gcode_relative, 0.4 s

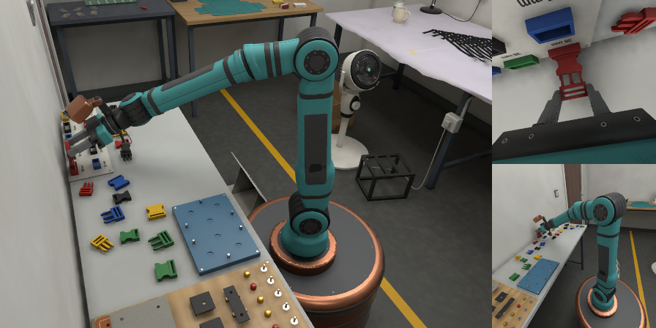R 612 -529 942, 84 -38 -39, 41 91 0, 46. Base. Camera 1007 482 1632, -61 -51 -60, -66 75 4

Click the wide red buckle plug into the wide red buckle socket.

G91 G1 X0.5 Y0.0 Z-21.6 A0.0 B0.0 C0.0 S36.4
